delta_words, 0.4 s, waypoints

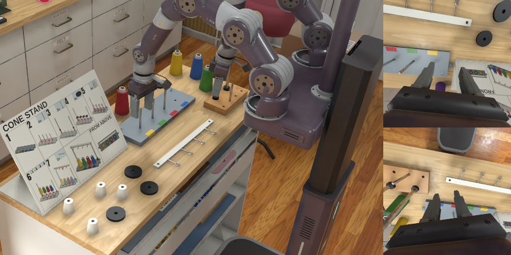R 190 1060 1715, -10 100 2, -20 0 -98, 34. L -75 1056 1543, -1 100 0, -59 -1 -80, 60. Base. Camera 1188, 5 59 81, 100 -9 0

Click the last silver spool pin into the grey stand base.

R right 62 down 2 away 71 tipright 1 open 3 L away 1 tipaway 0 B500500500
